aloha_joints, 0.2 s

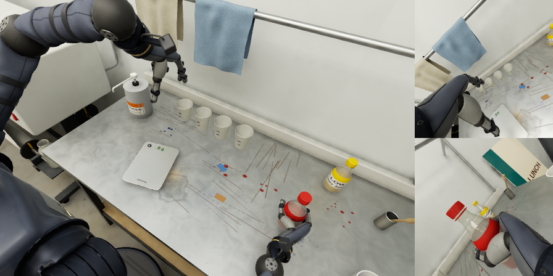R joints -22 55 14 100 138 8 6, 549 -503 122, 86 50 -8, 50 -86 0, 25, tips 16 19 122, 20 64 123, 5 54 123, -12 62 120, -28 77 109. L joints 127 3 -80 80 88 -100 77, 478 -84 441, 0 0 -100, -100 0 0, 96, tips 15 12 123, 24 -105 124, 6 -106 125, -10 -40 66, -21 -39 60. Torso joints 701. Camera 107 -422 781, 59 34 -73, 53 -84 4
[2.216, 0.060, -1.403, 1.403, 1.542, -1.737, 1.340, 1.00, 0.015, 0.012, 0.123, 0.024, -0.105, 0.124, 0.006, -0.106, 0.125, -0.010, -0.040, 0.066, -0.021, -0.039, 0.060, -0.380, 0.959, 0.237, 1.748, 2.408, 0.133, 0.100, 0.26, 0.016, 0.019, 0.122, 0.020, 0.064, 0.123, 0.005, 0.054, 0.123, -0.012, 0.062, 0.120, -0.028, 0.077, 0.109, 0.701]

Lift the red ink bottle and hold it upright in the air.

[2.211, 0.063, -1.408, 1.417, 1.540, -1.730, 1.351, 1.00, 0.015, 0.012, 0.123, 0.023, -0.106, 0.124, 0.006, -0.106, 0.125, -0.009, -0.041, 0.066, -0.021, -0.039, 0.060, -0.375, 0.945, 0.232, 1.743, 2.393, 0.127, 0.099, 0.11, 0.019, 0.060, 0.109, 0.020, 0.046, 0.118, 0.004, 0.045, 0.119, -0.012, 0.057, 0.119, -0.028, 0.073, 0.109, 0.725]
